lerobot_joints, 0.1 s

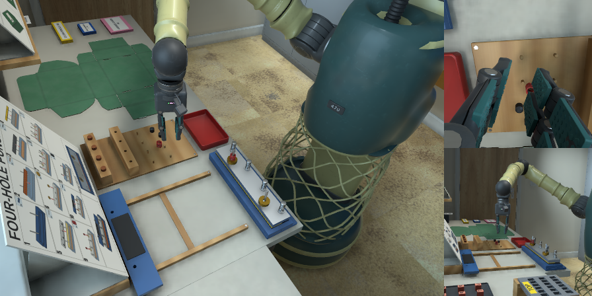R joints 136 45 42 112 -64 -69 -7, 682 -255 105, 0 1 -100, 82 -57 0, 27. Torso joints 442. Base. Camera 1132 301 756, -55 -45 -70, -70 71 11
{"j1.pos": 136.3, "j2.pos": 45.4, "j3.pos": 41.9, "j4.pos": 111.8, "j5.pos": -63.9, "j6.pos": -69.4, "j7.pos": -6.9, "grip.pos": 24, "t1.pos": 441.7, "forward.pos": 0.0, "left.pos": 0.0, "turn_left.pos": 0.0}

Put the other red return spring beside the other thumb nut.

{"j1.pos": 135.0, "j2.pos": 46.7, "j3.pos": 40.4, "j4.pos": 110.1, "j5.pos": -65.8, "j6.pos": -68.8, "j7.pos": -9.4, "grip.pos": 24, "t1.pos": 441.6, "forward.pos": 0.0, "left.pos": 0.1, "turn_left.pos": 0.0}
